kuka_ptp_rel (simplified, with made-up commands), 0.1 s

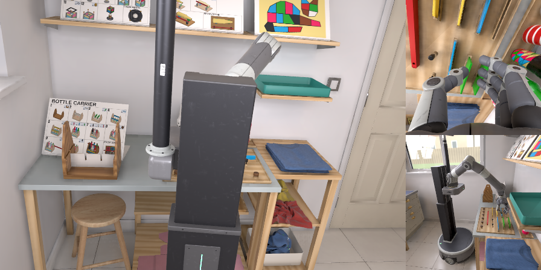R joints 38 58 38 92 -61 43 -10, 688 -104 136, 16 2 -99, 92 37 16, 19, tips 0 -22 175, 30 21 178, 0 20 178, -30 20 178. Torso joints 846. Base. Camera -971 51 814, 92 -2 -38, 1 -100 9

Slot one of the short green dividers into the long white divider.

PTP_REL {A1 0.38, A2 1.02, A3 -0.01, A4 -0.91, A5 -0.04, A6 0.16, A7 -1.61}
GRIP(19.1)
